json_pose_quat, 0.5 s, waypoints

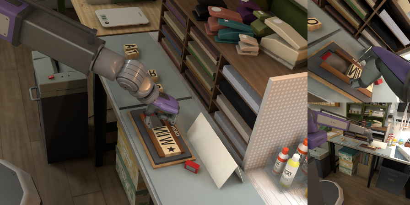R 610 -456 817, 0 -2 -100, 99 -16 0, 35, tips 16 9 122, 15 84 123, 7 33 77, -8 29 71, -17 31 63. Base. Camera 75 -1214 1613, 43 66 -61, 87 -49 8
{"arm": {"position": [0.610, -0.456, 0.817], "rotation": [0.007, 0.760, 0.650, -0.005], "gripper": 0.035, "thumb": [0.016, 0.009, 0.122], "index": [0.015, 0.084, 0.123], "middle": [0.007, 0.033, 0.077], "ring": [-0.008, 0.029, 0.071], "little": [-0.017, 0.031, 0.063]}, "base": [0.000, 0.000, 0.000]}

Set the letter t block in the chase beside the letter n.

{"arm": {"position": [0.638, -0.356, 0.831], "rotation": [0.003, 0.747, 0.664, -0.005], "gripper": 0.034, "thumb": [0.015, 0.010, 0.122], "index": [0.015, 0.085, 0.123], "middle": [0.006, 0.036, 0.086], "ring": [-0.008, 0.031, 0.077], "little": [-0.018, 0.032, 0.069]}}
